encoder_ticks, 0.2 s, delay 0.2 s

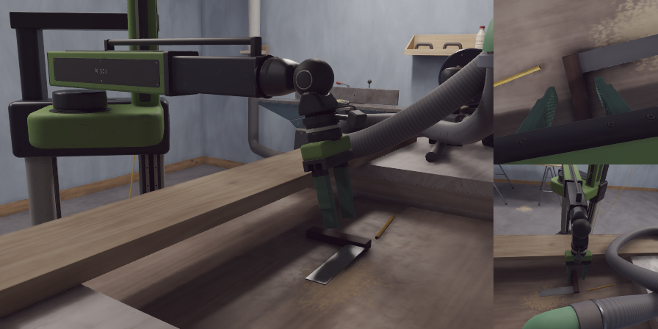R joints -44 205 0 -75 -2, 619 548 52, 18 18 -97, 71 -70 0, 60. Torso joints 675. Camera 1450 250 346, -96 14 -22, 15 99 0
1550,205,2053,1190,2028,60,675

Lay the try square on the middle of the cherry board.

1550,202,2053,1197,2028,60,662
